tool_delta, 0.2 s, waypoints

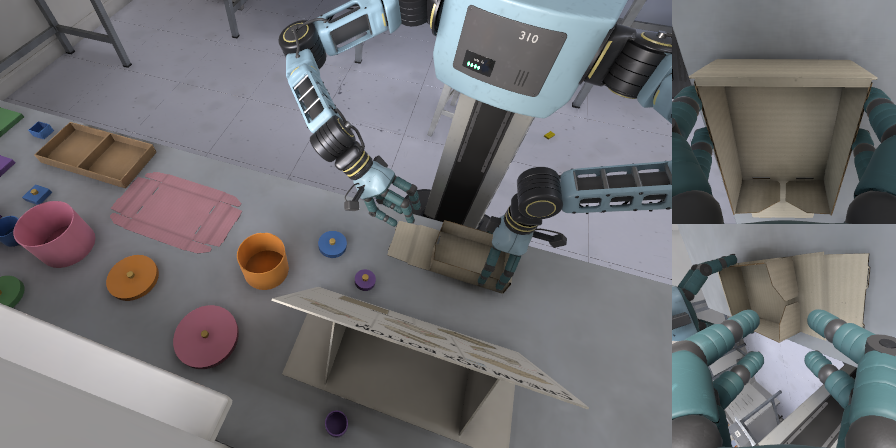R 140 676 491, 68 66 -32, -56 75 35, 34, tips 19 -25 131, 19 25 131, -19 25 131, -19 -25 131. L 339 737 416, 0 100 0, -35 0 -93, 111, tips 18 63 131, 19 -64 130, -19 -65 131, -19 63 131. Base. Camera 781, -1 82 57, 100 1 0

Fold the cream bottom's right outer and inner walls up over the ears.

R502512503503497493501t500500500i500500501m500501500r500499500 L502500499500496500485t500493502i500513504m500515503r500491503 B500500500
